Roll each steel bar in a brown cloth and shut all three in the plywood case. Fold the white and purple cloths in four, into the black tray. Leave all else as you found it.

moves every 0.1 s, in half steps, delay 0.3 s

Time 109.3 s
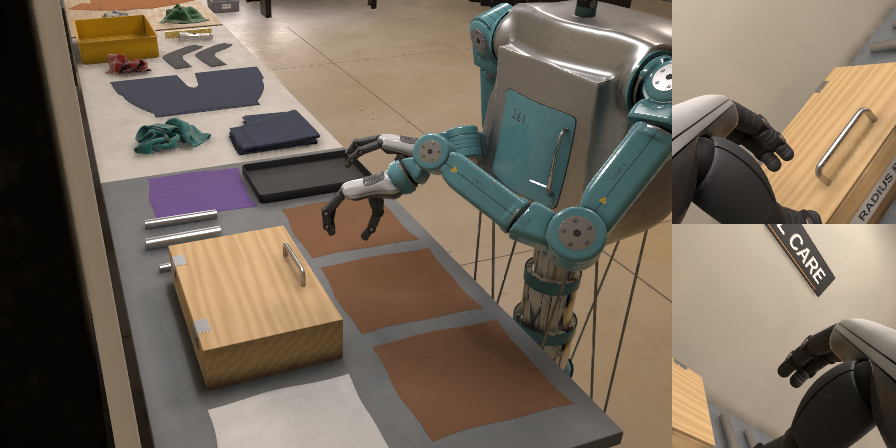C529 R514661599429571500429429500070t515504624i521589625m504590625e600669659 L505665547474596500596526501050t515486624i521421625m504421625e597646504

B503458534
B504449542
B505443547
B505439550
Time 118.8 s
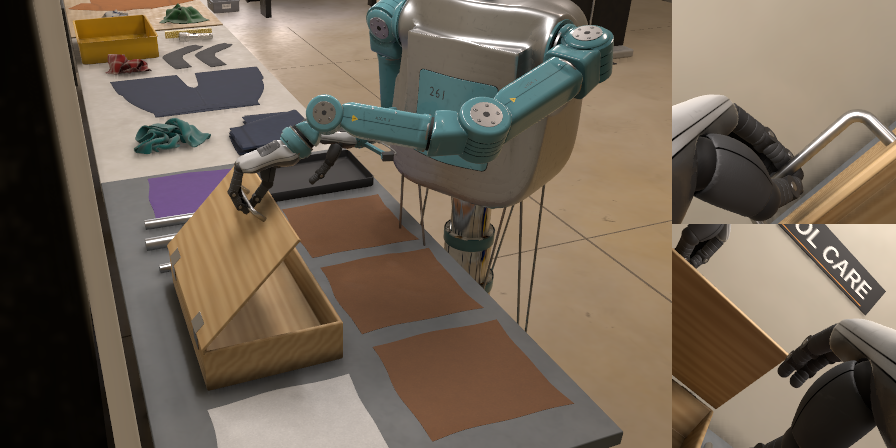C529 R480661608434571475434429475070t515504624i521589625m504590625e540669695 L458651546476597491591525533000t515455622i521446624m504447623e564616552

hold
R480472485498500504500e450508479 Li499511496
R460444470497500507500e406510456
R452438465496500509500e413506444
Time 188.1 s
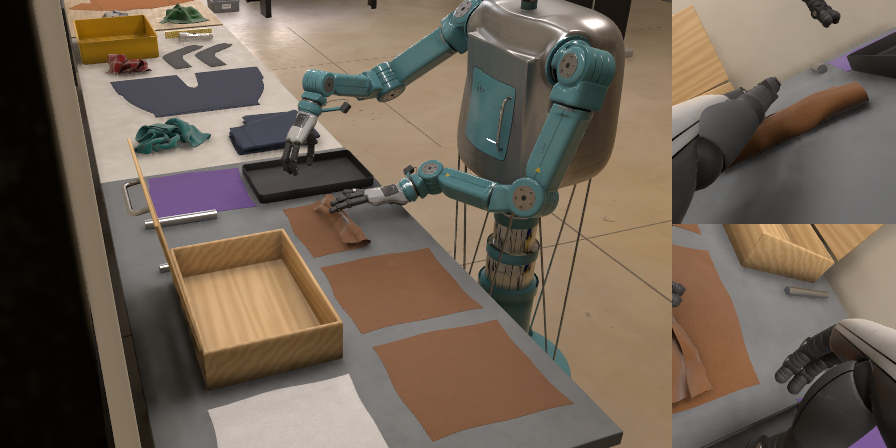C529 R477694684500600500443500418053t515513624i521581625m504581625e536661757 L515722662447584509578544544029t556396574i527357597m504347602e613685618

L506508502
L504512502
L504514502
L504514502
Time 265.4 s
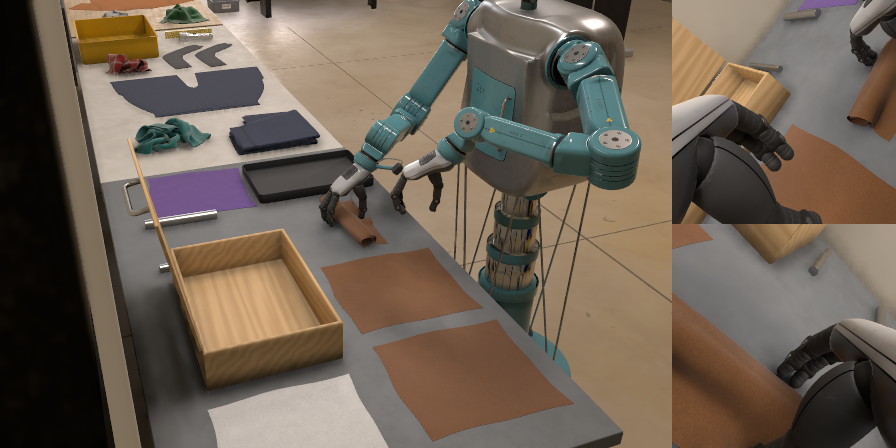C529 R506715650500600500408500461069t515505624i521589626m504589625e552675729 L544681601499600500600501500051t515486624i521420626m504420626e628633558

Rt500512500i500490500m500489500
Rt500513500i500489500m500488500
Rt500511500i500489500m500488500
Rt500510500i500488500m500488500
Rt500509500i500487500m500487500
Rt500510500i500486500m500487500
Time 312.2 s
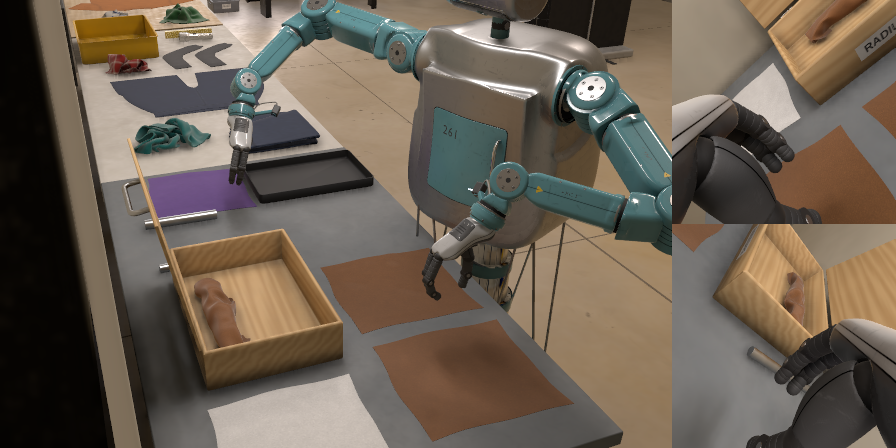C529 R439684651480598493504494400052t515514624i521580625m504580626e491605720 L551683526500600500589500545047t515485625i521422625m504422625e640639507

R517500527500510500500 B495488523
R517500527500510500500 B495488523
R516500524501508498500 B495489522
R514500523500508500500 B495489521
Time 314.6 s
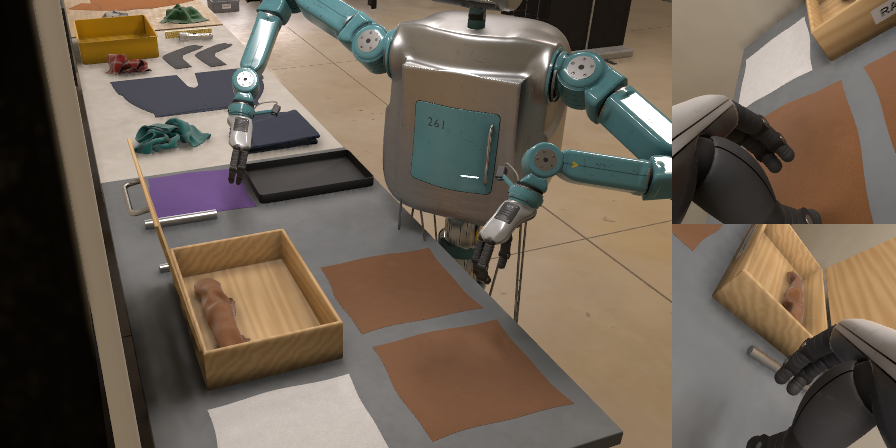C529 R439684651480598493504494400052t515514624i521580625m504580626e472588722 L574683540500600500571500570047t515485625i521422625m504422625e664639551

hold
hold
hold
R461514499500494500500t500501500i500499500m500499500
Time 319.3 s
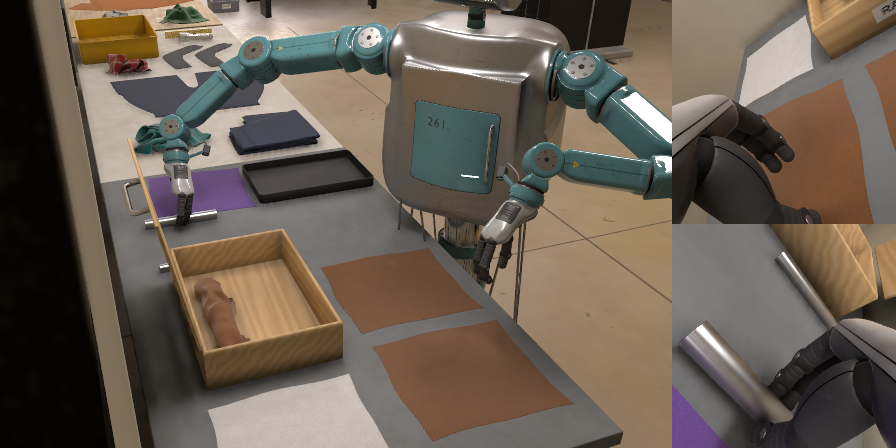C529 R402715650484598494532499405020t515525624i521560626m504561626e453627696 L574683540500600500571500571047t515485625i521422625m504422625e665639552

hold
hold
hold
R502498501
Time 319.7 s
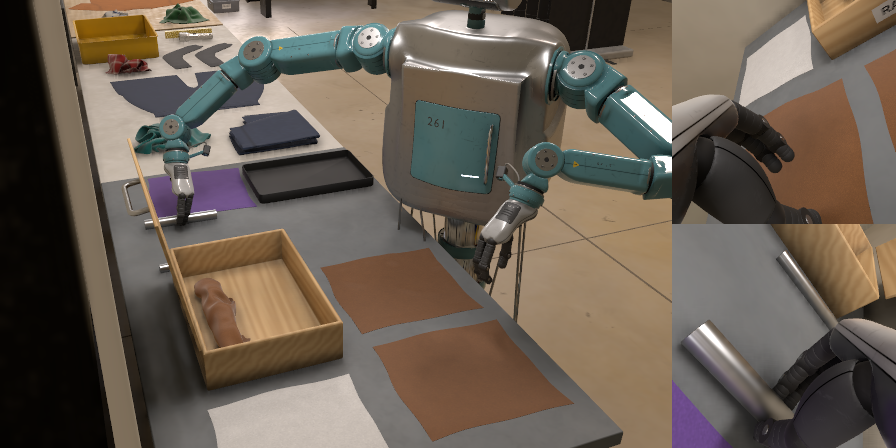C529 R402715650483598494532500405019t516526624i521560625m504560626e453627696 L574683540500600500571500571047t515485625i521422625m504422625e665639552

R502492501
R503486499
R503476497i496478490m500486494
R507460494500504500500
R513448490500510500500
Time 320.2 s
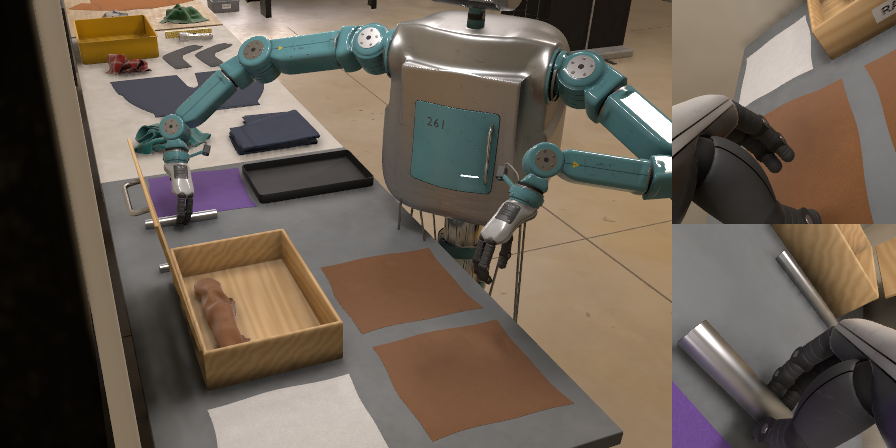C529 R402714651484598494532500405019t516526625i523559625m504560625e453626697 L574683540500600500571500571047t515485625i521422625m504422625e665639552

R521434485500512500500
R528430479500514500500
R534436475498514499500t506538484m501484492
R538448471498514499500
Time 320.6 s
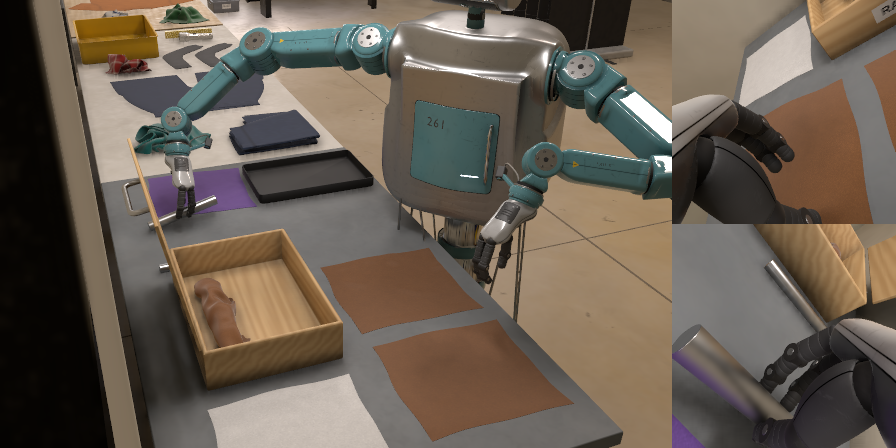C529 R404708650483598495528500404018t515525625i531556624m504561626e454621701 L574683540500600500571500571047t515485625i521422625m504422625e665639552

R541462465500520500500i489480490
R546474458500526500500
R548480453500528500500t507538484i491478489
R550482449498526499500
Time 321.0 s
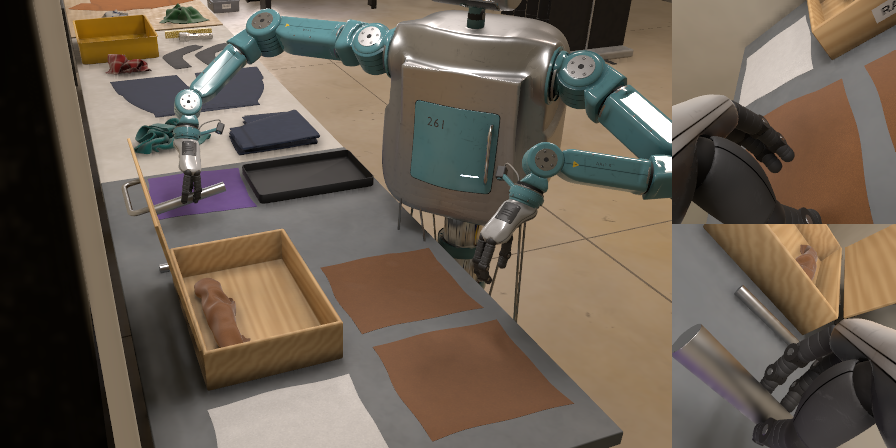C529 R410695645483598496518500402018t515525625i530556625m503560626e457612710 L574683540500600500571500571047t515485625i521422625m504422625e665639552

R550484447499524497500i496477489m502487494
R551486446499524497500t503538484i500477490m502492496
R553496446501524498500t499523489i501485493m501494498
R555498441500524500500i501483492m500497500
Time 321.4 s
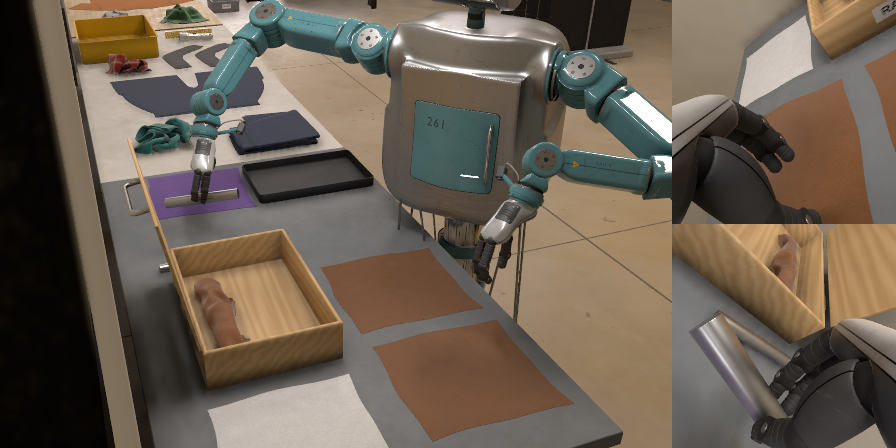C529 R421691634482598500497500400014t519528624i519559625m503555624e458607711 L574683540500600500571500571047t515485625i521422625m504422625e665639552

R564496431500528500500t496494504i503502502m499504505
R570494427500532500500t496496504i502501502m499505505
R568494431499534502500t496498503i500499501
R545498456499522502500t498502501i500497500
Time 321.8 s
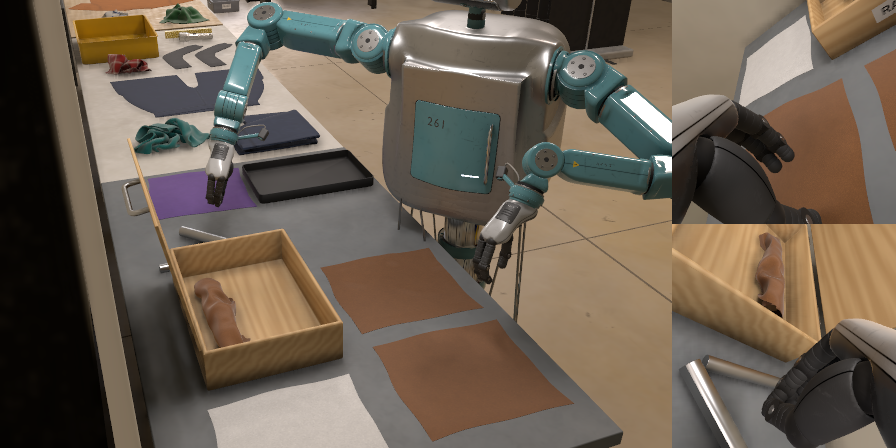C529 R433690622483599504480500402000t519544620i520552624m505545620e456612707 L574683540500600500571500571047t515485625i521422625m504422625e665639552

R518500484t500505499i500497499m500499500
R503500499500502500500t502518493i499489495m501494497
Rt504530485i498481490m501490494
Rt503521491i499486494m500493497
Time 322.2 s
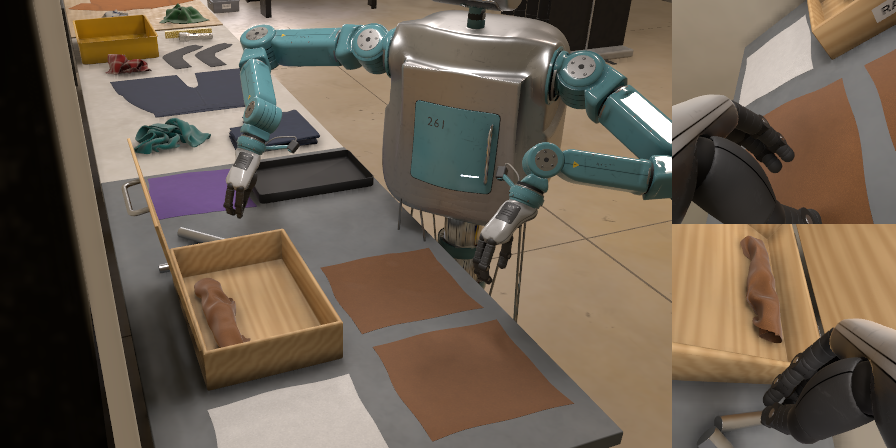C529 R445689610483598506463500407000t515540624i521552625m504550625e453621700 L574683540500600500571500571047t515485625i521422625m504422625e665639552

R497502501t503516493i499489495m500495498
R489508506499502497500t502508496i498494497m500499499
R480516511498502495500t500498499i498501499m500504500
R477518514498502495500t500488501i499510501m500510501
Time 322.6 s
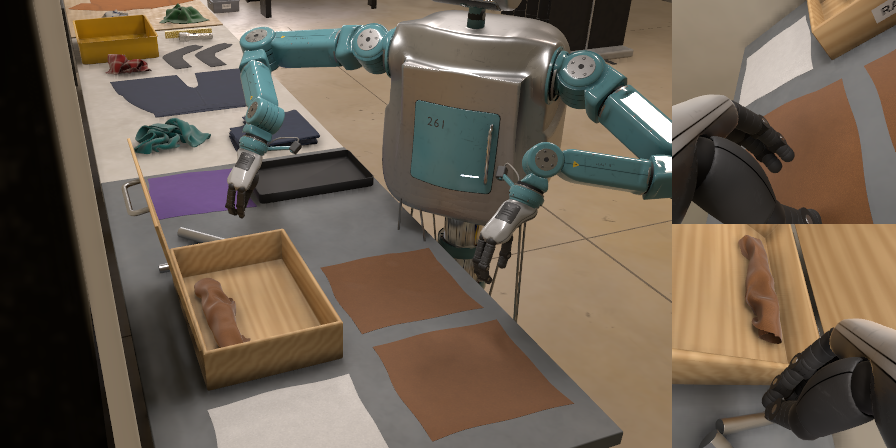C529 R445689610483598506462500408000t515545623i523550624m504548624e453621700 L574683540500600500571500571047t515485625i521422625m504422625e665639552

R474518515498502495500t500492501i501506501m500507501
R474518515498502495500t500489501i500510501m500510501
R475520513498502495500t500495501i499505501m500505501
R475520513498502495500t500492500i499508500m500508500
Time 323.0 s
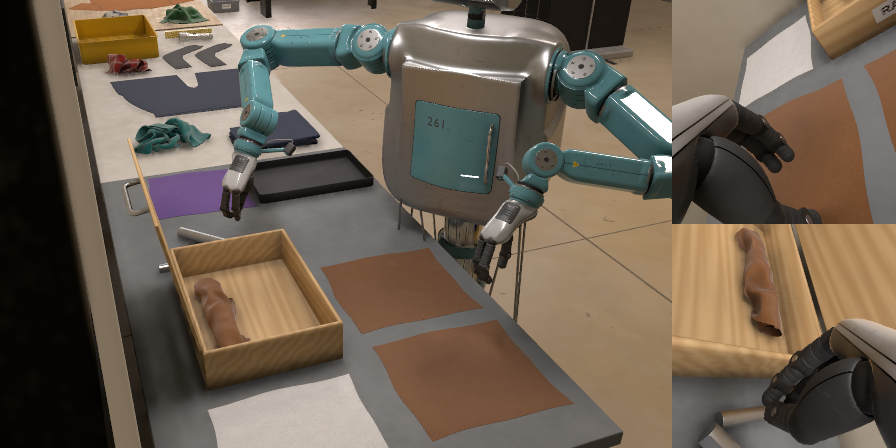C529 R442691612486599506461500408000t514542623i522553624m504553624e453620701 L574683540500600500571500571047t515485625i521422625m504422625e665639552

R477518514498502495500t500496500i499503500m500503500
R477518514496502494500t500493500i500506500m500507500
R475518513496502494500t501498501i499502500m500503500
R474518515498504495500t501494501i499506500m500506500
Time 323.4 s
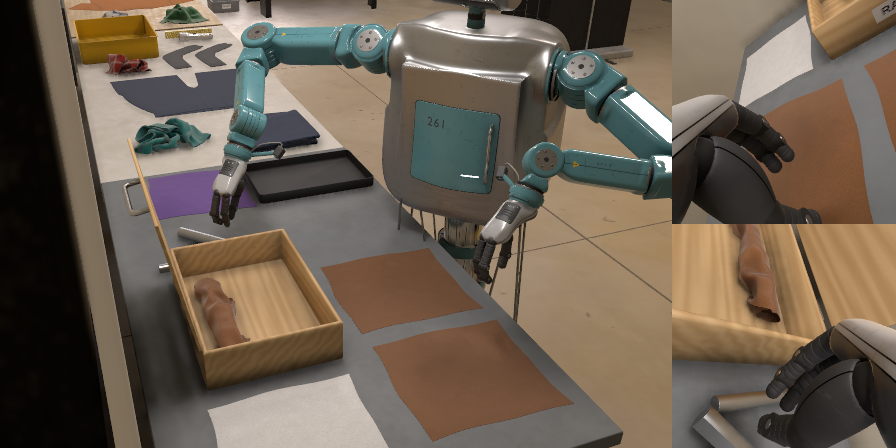C529 R436695615490599504459500409016t514531624i522563626m504562626e454619702 L574683540500600500571500571047t515485625i521422625m504422625e665639552

R475518513498504495500t501498500i500502500m500503500
R475518513498502495500t500494500i500506500m500506500
R477518514498502495500t500498500i500502500m500501500
R477520514498502495500t500493500i500506500m500506500
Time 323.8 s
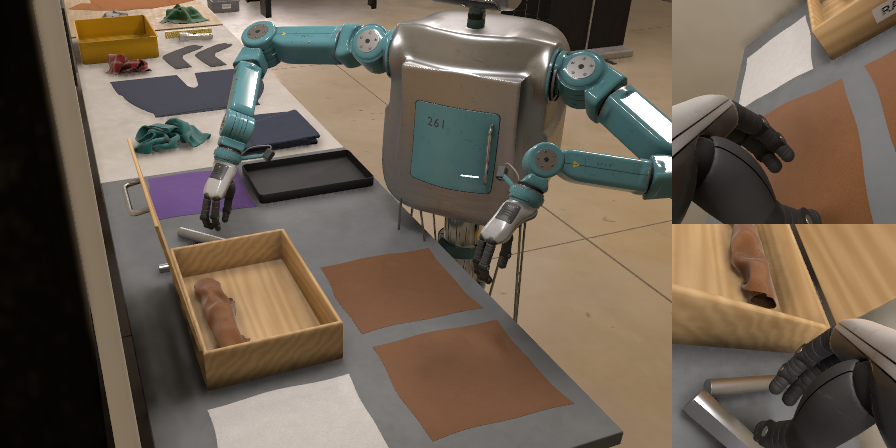C529 R431700618495600502457500410029t515525625i521569625m504569625e454619703 L574683540500600500571500571047t515485625i521422625m504422625e665639552

R478518512498502495500i500505500
R486510507
hold
hold
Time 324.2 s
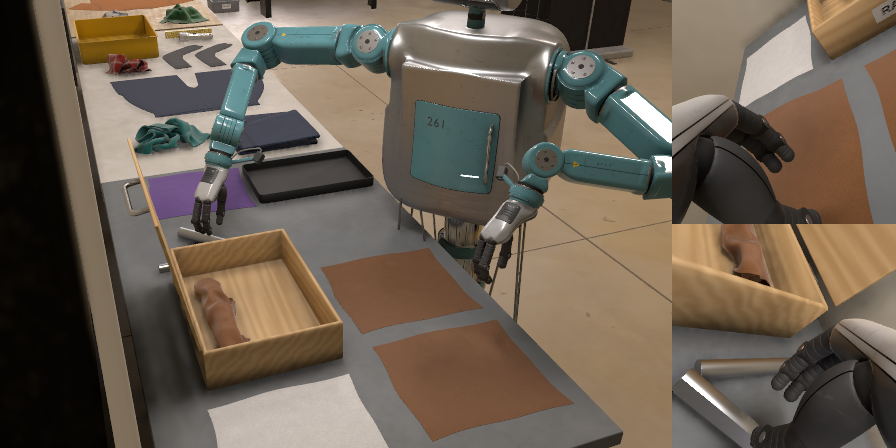C529 R426704621499600500456500410040t515520624i521574626m504574626e454620703 L574683540500600500571500571047t515485625i521422625m504422625e665639552

hold
R497510501
R497520501
R499526502
R497524501
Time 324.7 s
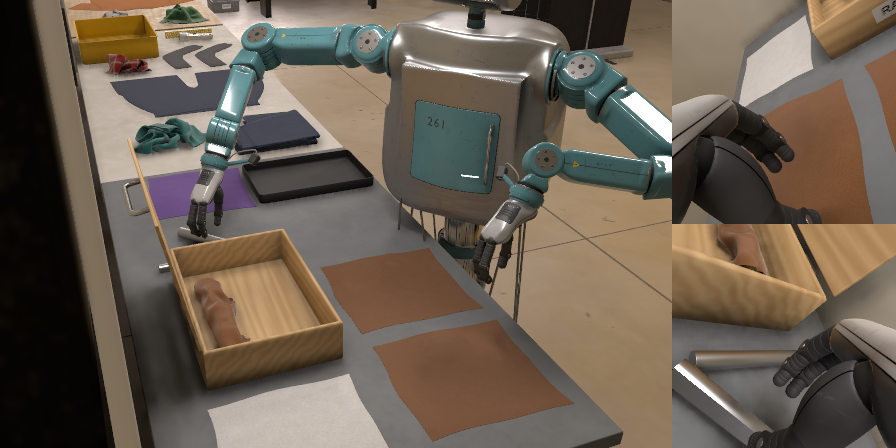C529 R425705621500600500456500410045t515517624i521577626m504577626e454620703 L574683540500600500571500571047t515485625i521422625m504422625e665639552

R497524501
R497526501
R497526501
R497522501
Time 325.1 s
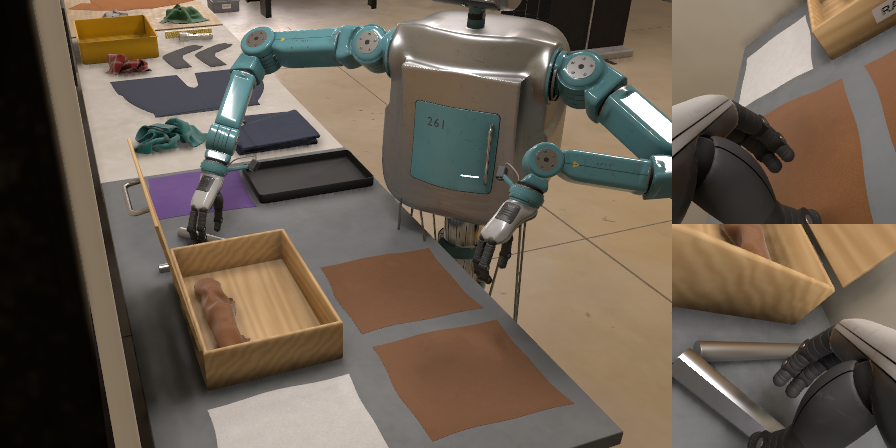C529 R424709622500600500456500410045t515517624i521577626m504577626e454623701 L574683540500600500571500571047t515485625i521422625m504422625e665639552

R499514502
hold
hold
hold
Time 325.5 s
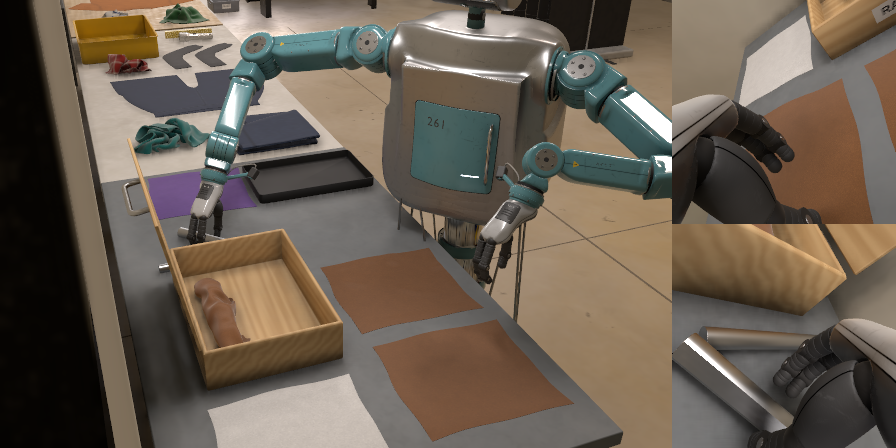C529 R424715622500600500456500410045t515517624i521577626m504577626e454626700 L574683540500600500571500571047t515485625i521422625m504422625e665639552

Rt500504500i500497500m500497500
Rt500506500i500495500m500495500
Rt500506500i500495500m500495500
Rt500505500i500494500m500495500
Rt500499500i500494500m500495500
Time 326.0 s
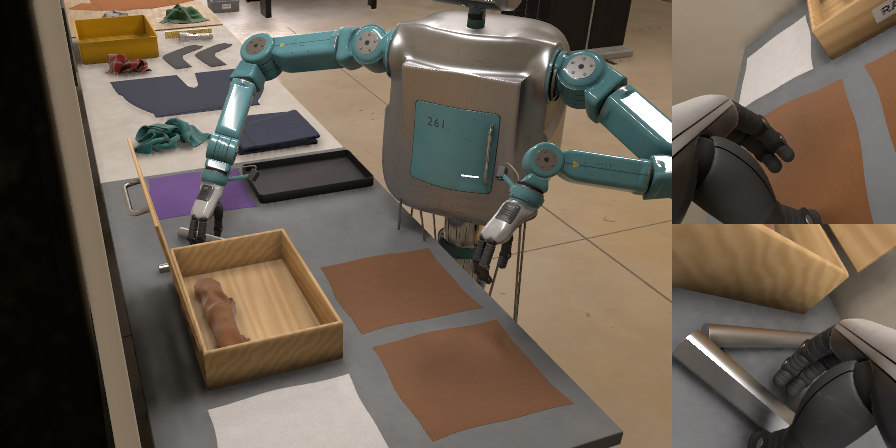C529 R424715622500600500456500410044t515517624i521577626m504576625e454626700 L574683540500600500571500571047t515485625i521422625m504422625e665639552

Ri500494500m500495500
Ri500494500m500495500
Ri500494500m500495500
Ri500494500m500495500
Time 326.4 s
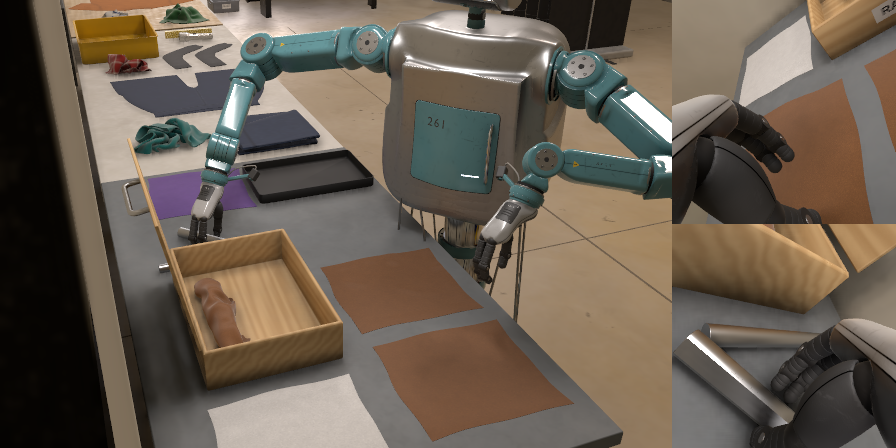C529 R424715622500600500456500410034t515521625i521569626m504569625e454626700 L574683540500600500571500571047t515485625i521422625m504422625e665639552

Ri500493500m500495500
Ri500493500m500495500
Ri500493499m500494500
Ri500492499m500494500
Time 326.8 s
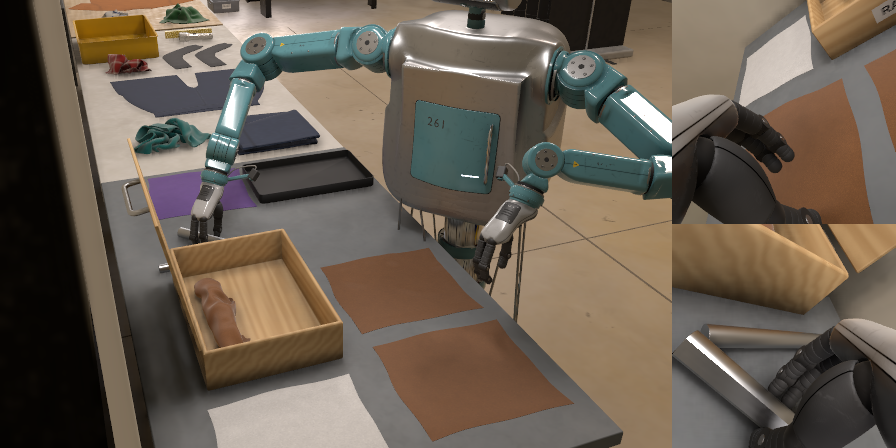C529 R424715622500600500456500410029t515519625i521563626m504562626e454626700 L574683540500600500571500571047t515485625i521422625m504422625e665639552

Ri500493500m500494500
Rt501509499i500495499m500498499
Rt502524494i499489494m500495496
Rt503537488i498481489m501492494
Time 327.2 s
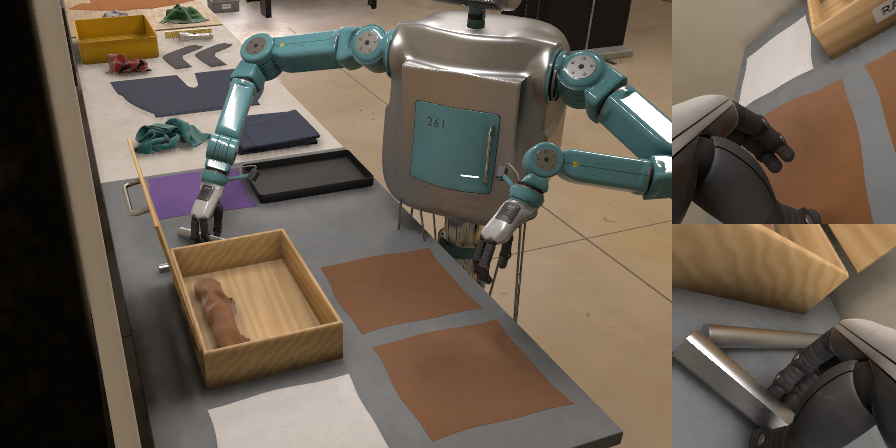C529 R424715622500600500456500410023t515519625i521557626m504557626e454626700 L574683540500600500571500571047t515485625i521422625m504422625e665639552

Rt504538486i498478487m501489494
Rt504537486i497475487m501486494
hold
hold
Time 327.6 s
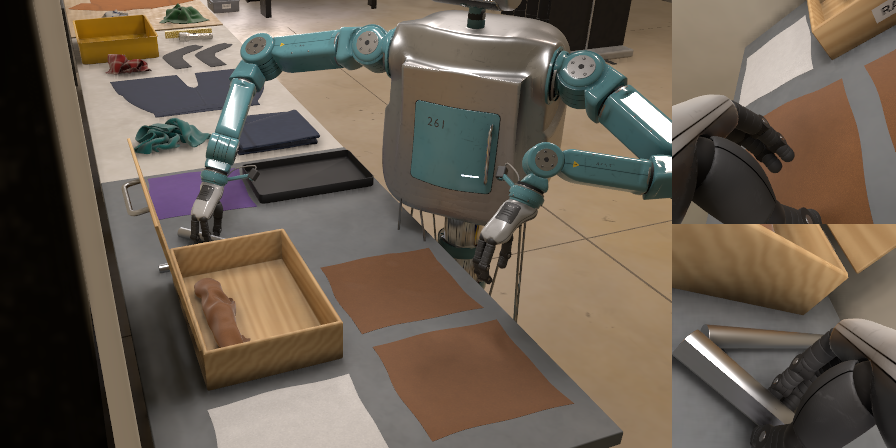C529 R424715622500600500456500410018t515523624i522555626m504556625e454626700 L574683540500600500571500571047t515485625i521422625m504422625e665639552

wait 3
R500498500
R500496500
R500492500
R500490500
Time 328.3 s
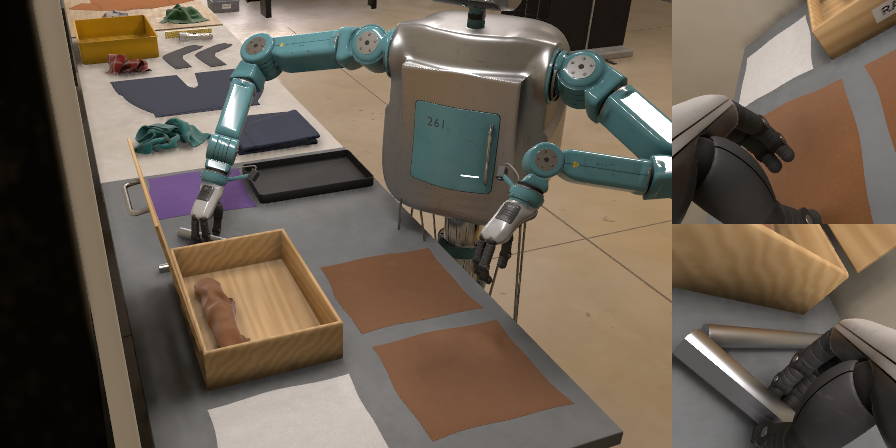C529 R424715622500600500456500410017t515523624i522555626m504556625e454626700 L574683540500600500571500571047t515485625i521422625m504422625e665639552

R499484497
R499482497
R500482500
R500478500
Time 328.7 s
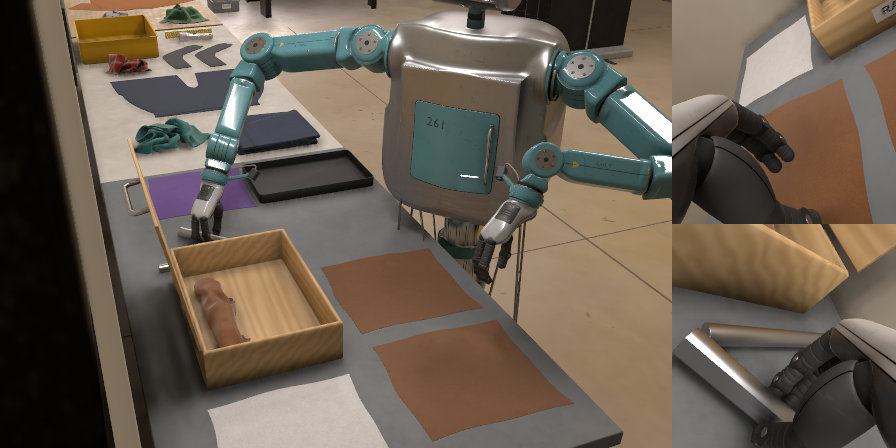C529 R424715622500600500456500410017t515523624i522555626m504556626e454625700 L574683540500600500571500571047t515485625i521422625m504422625e665639552

R500474500
R501476498
hold
hold
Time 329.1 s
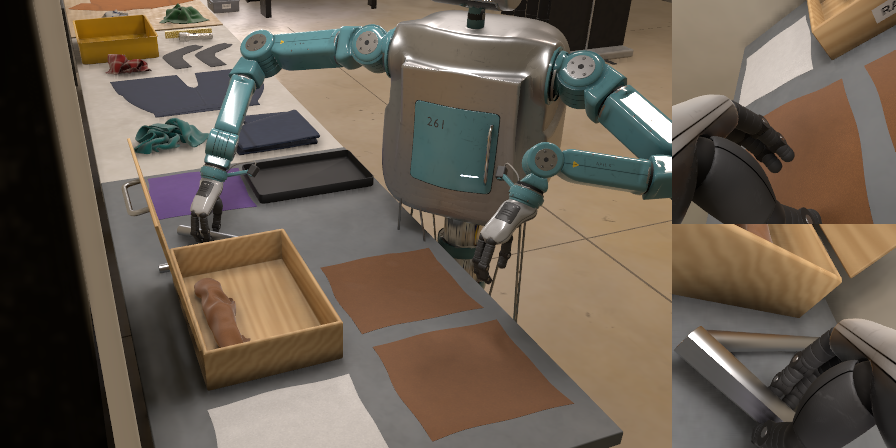C529 R424711622500600500456500410017t515523624i522555626m504556626e454623701 L574683540500600500571500571047t515485625i521422625m504422625e665639552

R499496502
hold
hold
R503476497
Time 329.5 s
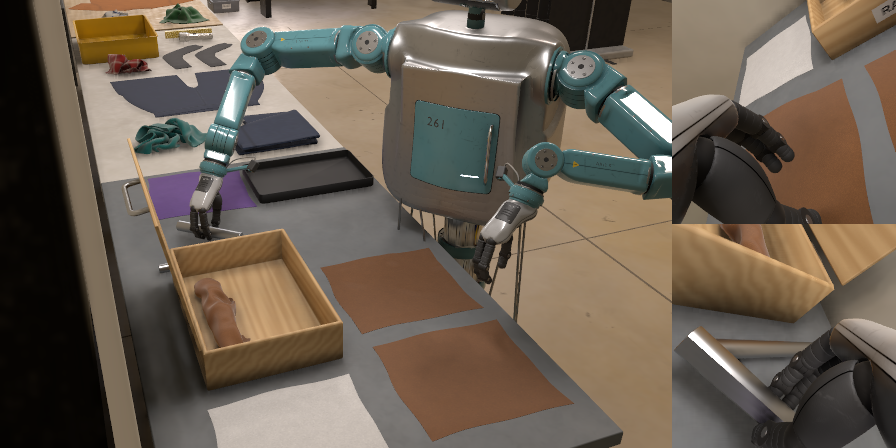C529 R424709622500600500456500410017t515523624i522555626m504556626e454622702 L574683540500600500571500571047t515485625i521422625m504422625e665639552

R506454496500502500500
R509444493
R512446492500502500500
R512448492500502500500
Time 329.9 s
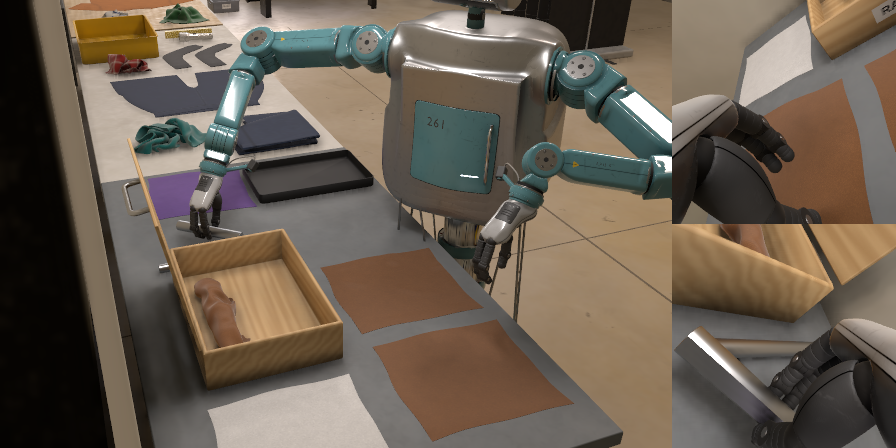C529 R424708622500600500456500410017t515523624i522555626m504556626e454622702 L574683540500600500571500571047t515485625i521422625m504422625e665639552

R512452492500502500500
R515458491500502500500
R515464489500502500500
R516472487500502500500
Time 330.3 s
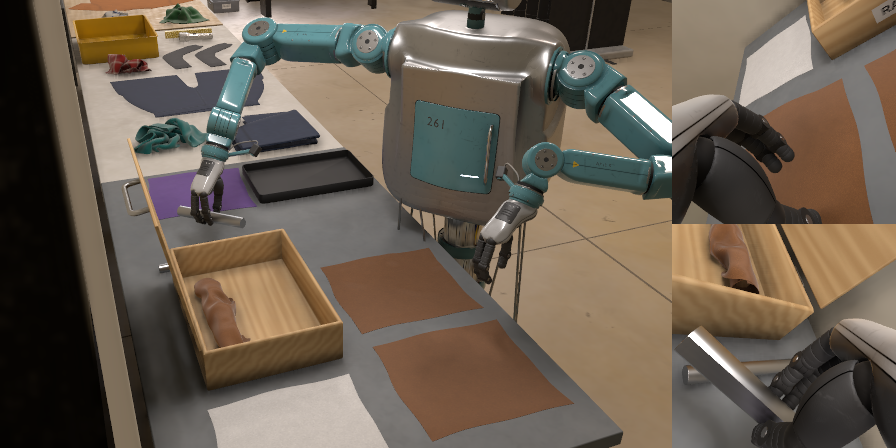C529 R426697620500600500454500411017t515523624i522555626m504556626e455616704 L574683540500600500571500571047t515485625i521422625m504422625e665639552

R518480488500502500500
R520488489501504498500
R521492487501506498500
R523496486500508500500
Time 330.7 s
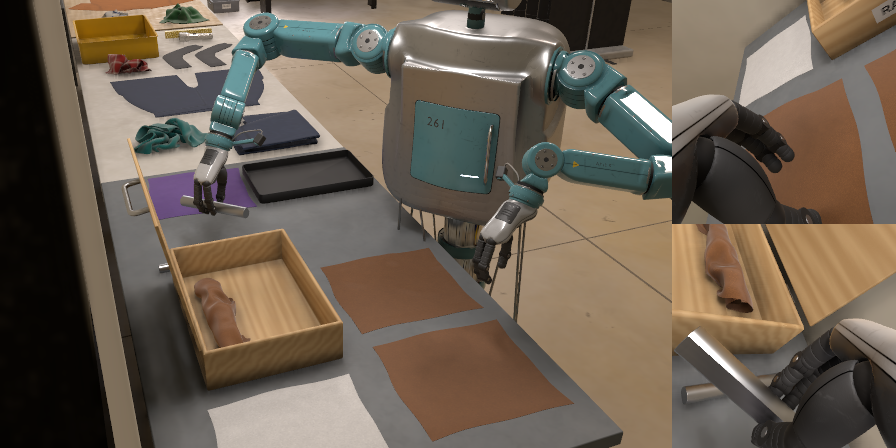C529 R429690618500600500453500412017t515523624i522555626m504556626e455614705 L574683540500600500571500571047t515485625i521422625m504422625e665639552

R524496484500508500500
R526494485500508500500
R529494482500508500500
R531494483500508500500
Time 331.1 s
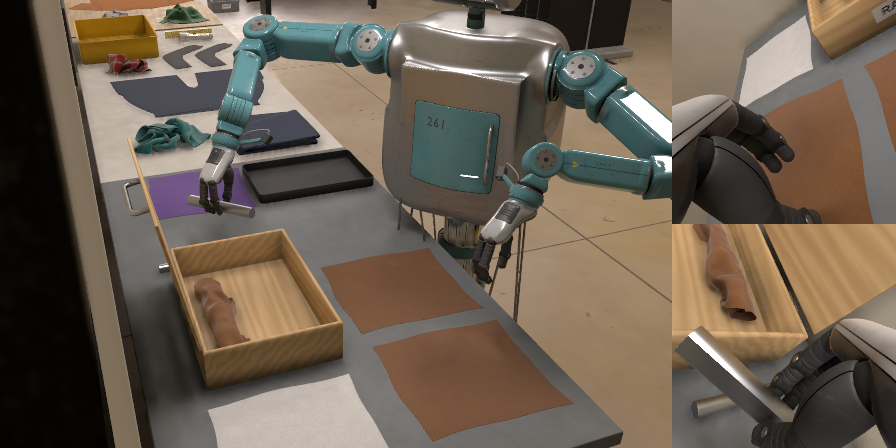C529 R434689615500600500448500414017t515523624i522555626m504556626e454616704 L574683540500600500571500571047t515485625i521422625m504422625e665639552

R532496481500506500500
R535496480500506500500
R537496479500508500500
R540494478500508500500
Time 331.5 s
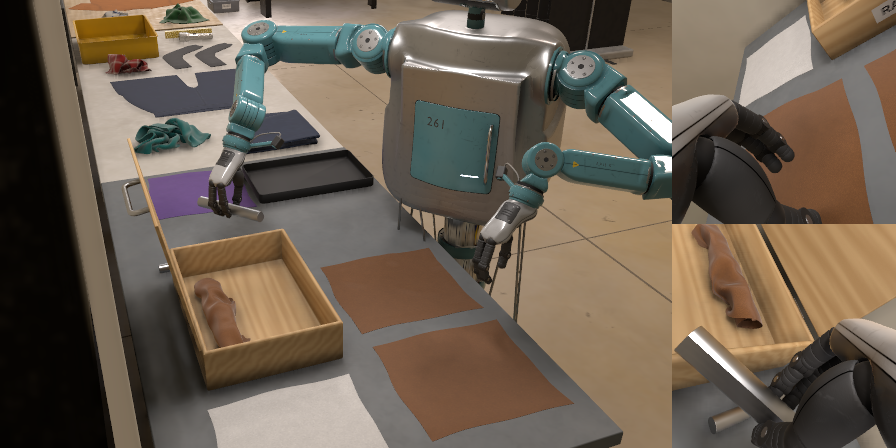C529 R439689612500600500444500417017t515523624i522555626m504556626e454618702 L574683540500600500571500571047t515485625i521422625m504422625e665639552

R541494476500508500500
R542494477502508501500
R545496476502506501500e494528463
R547496472500506500500t504536487i497475487m501485492
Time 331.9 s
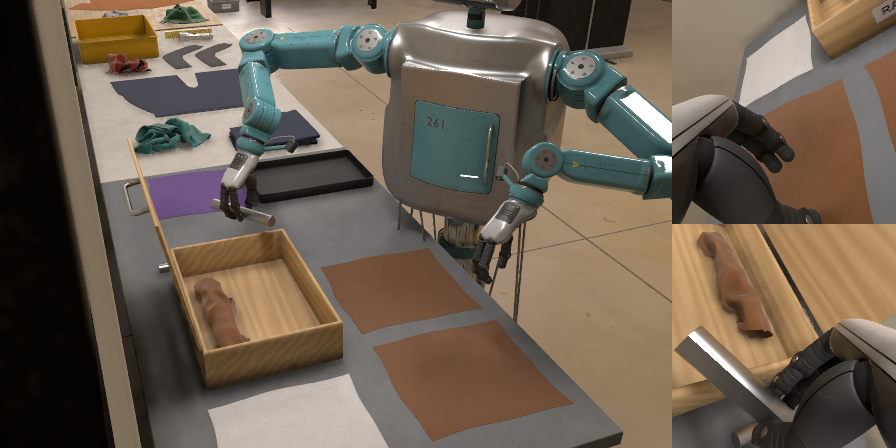C529 R447689607500600500439500421017t515523624i522555626m504556626e452625697 L574683540500600500571500571047t515485625i521422625m504422625e665639552

R547496472500508500500
R551496472501508498500
R551496472500508500500
R554496470500506500500
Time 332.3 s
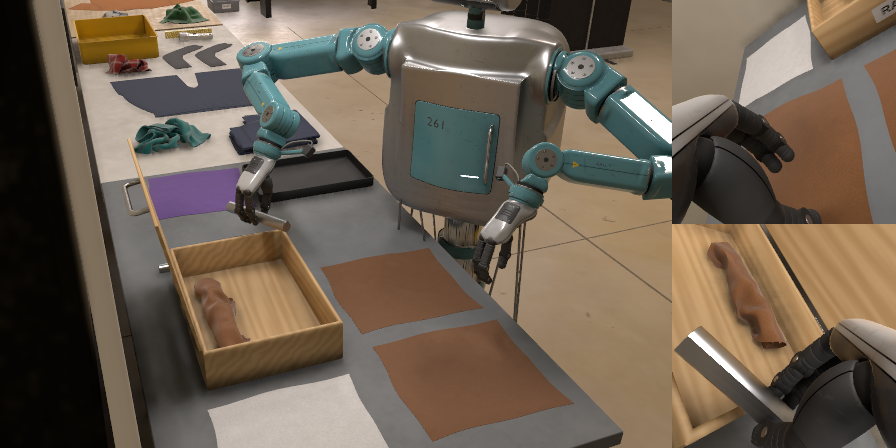C529 R456689602500600500435500424017t515523624i522555626m506556626e452630691 L574683540500600500571500571047t515485625i521422625m504422625e665639551

R556496469500506500500
R557496468500508500500
R560496466500508500500
R560494466500508500500t505537486m496485492
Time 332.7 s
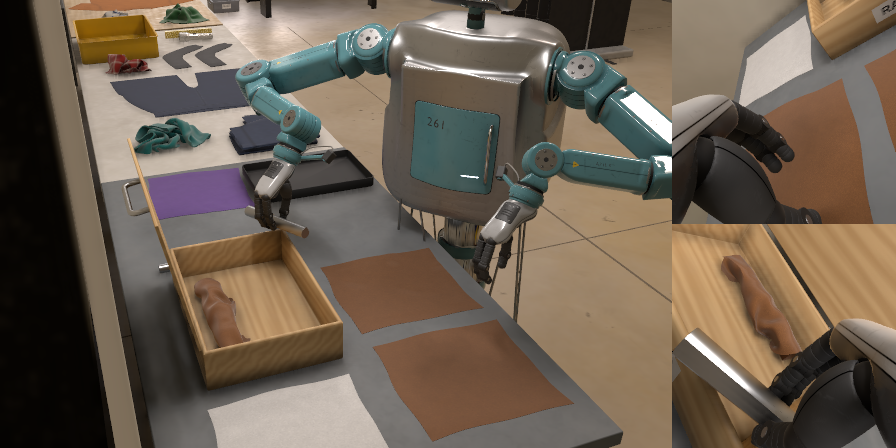C529 R467689596500600500431500428017t515523624i522554626m509555626e452638681 L574683540500600500571500571047t515485625i521422625m504422625e665639551

R560496465500508500500e522532427
R562496465500508500500e527528425
R560496466500506500500e532526429
R539496479e521516455
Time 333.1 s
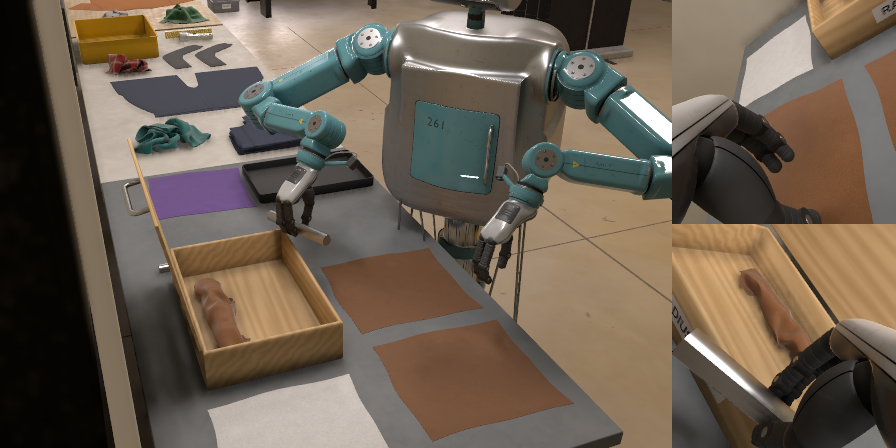C529 R479688589500600500427500432017t515523624i522555626m509556626e456648667 L574683540500600500571500571047t515485625i521422625m504422625e665639551

R514496493
hold
R499496502501500498500
hold
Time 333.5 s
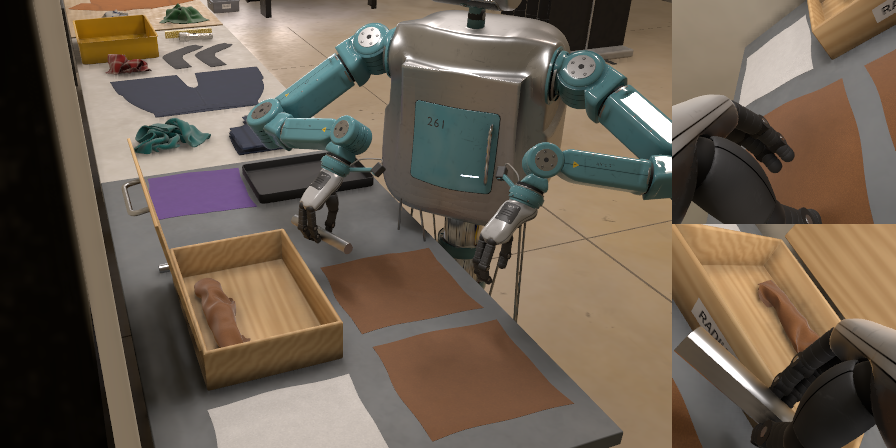C529 R490689583500600500424500435017t516523624i521555626m507555626e461653653 L574683540500600500571500571047t515485625i521422625m504422625e665639552

Rt506537486
R498496499
R499496497 B500501499
B499502498
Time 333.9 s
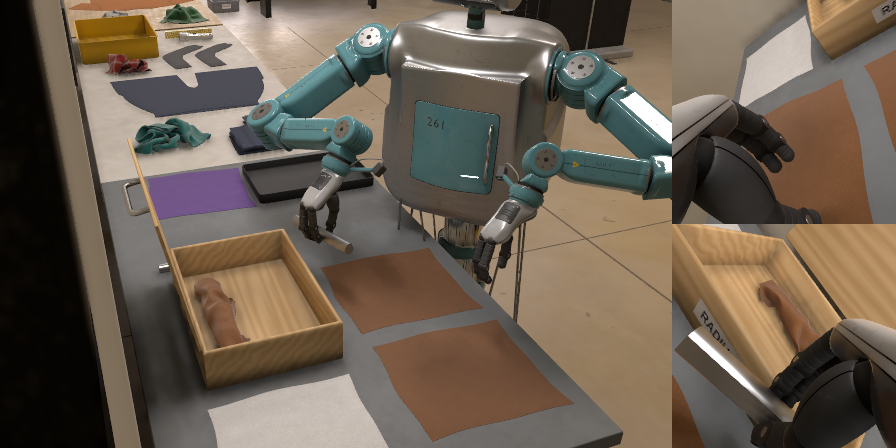C529 R490689583500600500424500435017t516523624i521555626m507555626e461653653 L574683540500600500571500571047t515485625i521422625m504422625e665639552

R500494496 B499502497
R498494495500498500500 B499503495
R496496494 B498504494
R497498492500496500500 B498504494
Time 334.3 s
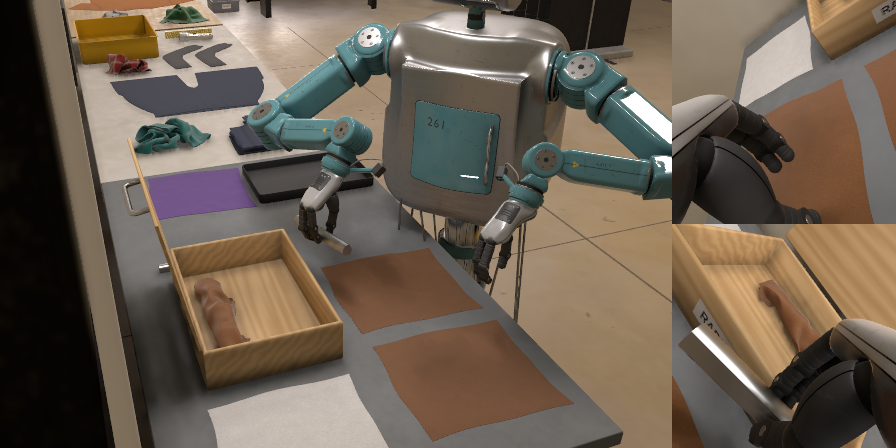C529 R491689582500600500424500435017t517523624i521555626m507555625e462653654 L574683540500600500571500570047t515485625i521422625m504422625e665639551

R499496493 B498505493
R495496491500496500500 B497506491
R494496489500496500500 B497507490
R495494487500496500500 B497507490
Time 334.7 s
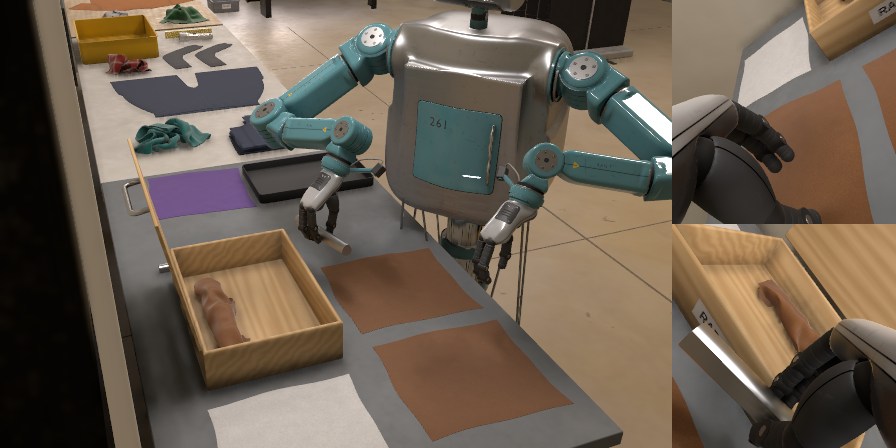C529 R490689582500600500424500435017t517523624i521555626m507554625e463653655 L574683540500600500572500569047t515485625i521422625m504422625e665639550

R495496487500496500500t503537486 B496508489
R494496484500494500500 B496509487
R494494484500494500500 B496509486
R492494484500494500500 B495509486
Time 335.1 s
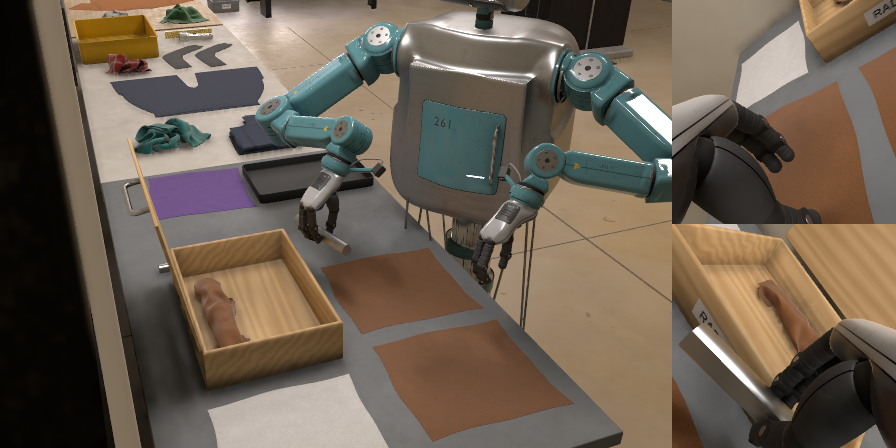C529 R490688583500600500424500435017t517523624i521555626m507554625e467652658 L574683540500600500574500567047t515485625i521422625m504422625e665639547

R492496484500494500500 B495510485
R493496482500494500500 B495511484
R491496479500492500500 B495512483
R491496479500492500500 B495512483
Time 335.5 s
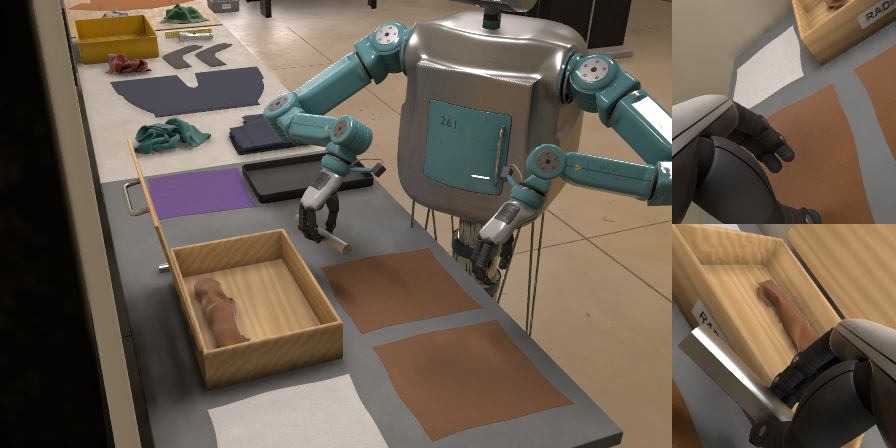C529 R490688583500600500424500435017t517523624i521555626m507555625e471651661 L574683540500600500577500564047t515485625i521422625m504422625e665639543

R491494481500492500500 B494512482
R490494478500492500500 B494513481
R490496478500492500500 B494514481
R490496476500492500500 B494514481
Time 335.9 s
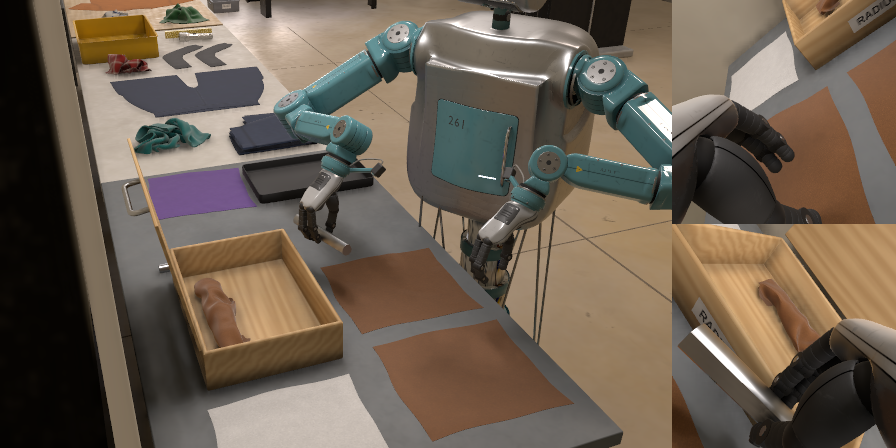C529 R490689583500600500424500435017t517523624i521555626m507555625e479651666 L573683540500600500581500559047t515485625i521422625m504422625e665639537

R489496476500492500500 B494514480
R489494476497492501500e496490488 B494514479
R489494476498492499500e496488488 B493514479
R489496476500492500500e499492487 B493515479
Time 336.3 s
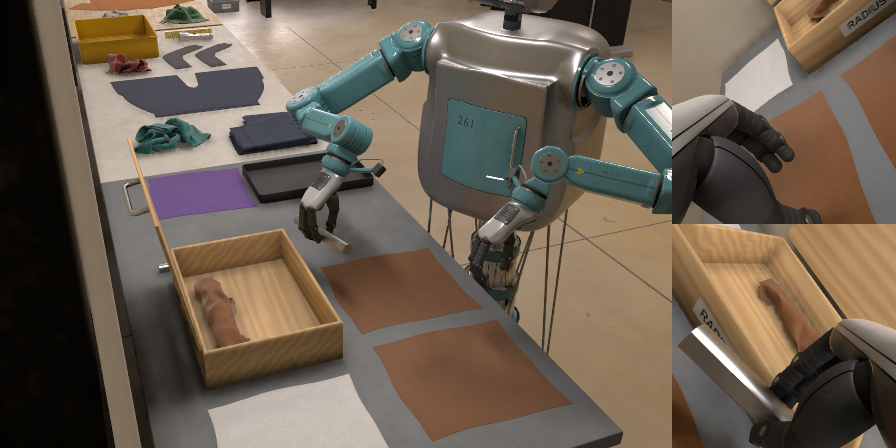C529 R490689583500600501424501435017t517523624i521555626m507555625e485650668 L573683540500600500584500555047t515485625i521422625m504422625e664639533

R489496476500490500500e500494485 B493515478
R489496476500490500500e500494485 B494515478
R487496475500490500500e499494482 B494515478
R487496473500492500500e499494482 B493515478
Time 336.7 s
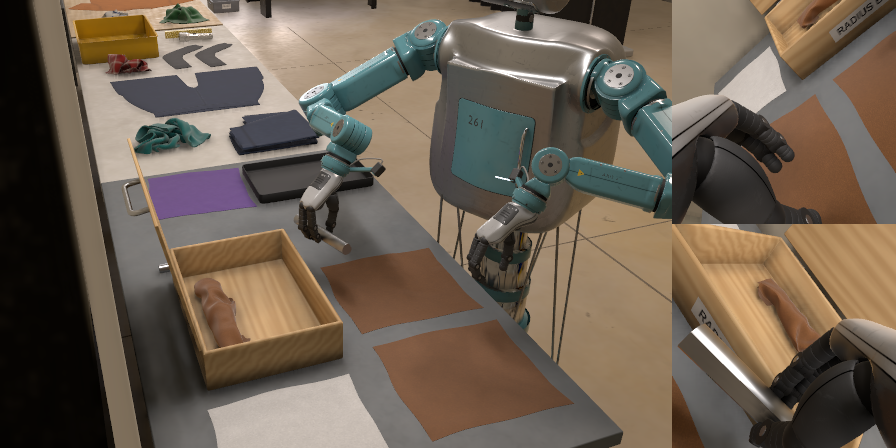C529 R490689583500600500423500436017t517523624i521555626m507555625e493648671 L573683540500600500587500549047t515485625i521422625m504422625e663639527

R489494474500492500500e499494482 B493516478
R489492474500490500500e500492480 B493516478
R487496473500490500500t502537486e501494483 B493515478
R487496475499492502500e499494482 B493515478
